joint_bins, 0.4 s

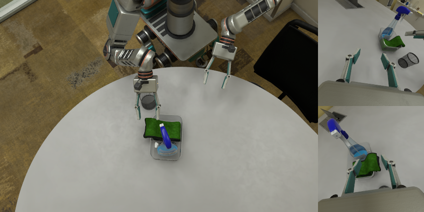R joints 3 32 21 136 148 125 -5, 488 -569 173, 60 -44 -67, -65 -75 -9, 72. L joints 75 5 -87 97 -164 57 40, 554 -235 174, 47 -71 -53, -80 -60 9, 76. Torso joints 254. Camera 870 -739 1452, -29 17 -94, 61 79 -4

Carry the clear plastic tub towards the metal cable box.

done
